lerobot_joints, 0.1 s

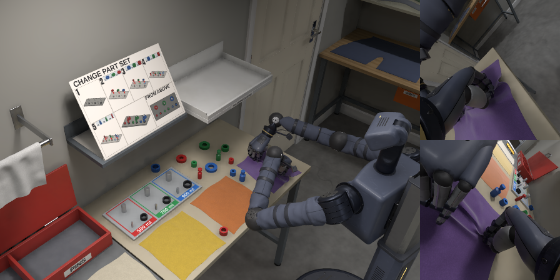R joints 71 0 -55 41 84 -77 -72, 642 54 14, 12 3 -99, -19 98 1, 0, tips 15 30 123, 21 43 123, 5 43 124, -12 47 121, -28 49 109. L joints 48 28 -49 106 65 -76 -22, 498 27 15, 12 1 -99, -19 98 -2, 0, tips 17 -49 118, 20 -62 124, 4 -50 124, -14 -57 124, -28 -88 109. Torso joints 580. Base. Camera -517 1280 1431, 62 -49 -62, -60 -80 4
{"right_j1.pos": 71.1, "right_j2.pos": -0.2, "right_j3.pos": -54.7, "right_j4.pos": 41.3, "right_j5.pos": 83.8, "right_j6.pos": -77.0, "right_j7.pos": -72.1, "right_grip.pos": 0, "right_thumb_x.pos": 15.5, "right_thumb_y.pos": 30.2, "right_thumb_z.pos": 123.4, "right_index_x.pos": 20.6, "right_index_y.pos": 43.0, "right_index_z.pos": 123.0, "right_middle_x.pos": 4.7, "right_middle_y.pos": 43.3, "right_middle_z.pos": 123.7, "right_ring_x.pos": -12.5, "right_ring_y.pos": 47.0, "right_ring_z.pos": 121.2, "right_little_x.pos": -27.6, "right_little_y.pos": 49.0, "right_little_z.pos": 109.4, "left_j1.pos": 48.5, "left_j2.pos": 28.1, "left_j3.pos": -49.4, "left_j4.pos": 106.4, "left_j5.pos": 65.3, "left_j6.pos": -76.0, "left_j7.pos": -22.4, "left_grip.pos": 0, "left_thumb_x.pos": 17.3, "left_thumb_y.pos": -48.9, "left_thumb_z.pos": 118.0, "left_index_x.pos": 20.3, "left_index_y.pos": -61.8, "left_index_z.pos": 123.7, "left_middle_x.pos": 4.0, "left_middle_y.pos": -50.1, "left_middle_z.pos": 124.0, "left_ring_x.pos": -14.0, "left_ring_y.pos": -57.3, "left_ring_z.pos": 123.5, "left_little_x.pos": -28.3, "left_little_y.pos": -88.4, "left_little_z.pos": 109.5, "t1.pos": 580.0, "forward.pos": 0.0, "left.pos": 0.0, "turn_left.pos": 0.0}

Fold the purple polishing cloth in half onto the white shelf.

{"right_j1.pos": 71.0, "right_j2.pos": -0.4, "right_j3.pos": -54.7, "right_j4.pos": 41.0, "right_j5.pos": 83.9, "right_j6.pos": -76.8, "right_j7.pos": -72.3, "right_grip.pos": 0, "right_thumb_x.pos": 20.3, "right_thumb_y.pos": 67.7, "right_thumb_z.pos": 105.4, "right_index_x.pos": 17.9, "right_index_y.pos": 25.6, "right_index_z.pos": 113.3, "right_middle_x.pos": 5.1, "right_middle_y.pos": 35.5, "right_middle_z.pos": 119.1, "right_ring_x.pos": -12.4, "right_ring_y.pos": 46.8, "right_ring_z.pos": 121.1, "right_little_x.pos": -27.0, "right_little_y.pos": 49.4, "right_little_z.pos": 109.3, "left_j1.pos": 48.8, "left_j2.pos": 28.1, "left_j3.pos": -49.3, "left_j4.pos": 106.4, "left_j5.pos": 65.5, "left_j6.pos": -76.3, "left_j7.pos": -22.3, "left_grip.pos": 73, "left_thumb_x.pos": 15.3, "left_thumb_y.pos": -1.9, "left_thumb_z.pos": 125.0, "left_index_x.pos": 21.3, "left_index_y.pos": -91.8, "left_index_z.pos": 125.7, "left_middle_x.pos": 3.9, "left_middle_y.pos": -89.3, "left_middle_z.pos": 126.5, "left_ring_x.pos": -14.0, "left_ring_y.pos": -91.3, "left_ring_z.pos": 122.5, "left_little_x.pos": -27.6, "left_little_y.pos": -94.1, "left_little_z.pos": 107.6, "t1.pos": 579.8, "forward.pos": 0.0, "left.pos": 0.0, "turn_left.pos": 0.0}
